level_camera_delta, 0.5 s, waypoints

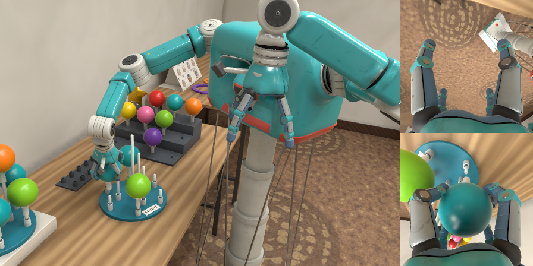R -269 679 1075, -2 93 37, -75 -26 61, 81, tips 0 -49 123, 47 0 123, 0 45 123, -47 0 123. L 134 279 624, 0 100 0, -63 0 78, 126, tips 0 73 123, 73 0 123, 0 -73 123, -73 0 123. Base. Camera 1602, 3 43 90, 100 -7 0

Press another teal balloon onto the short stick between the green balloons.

R500532501501500497485t500515499i479496497m499481497r522496497 L500500500 B500500500
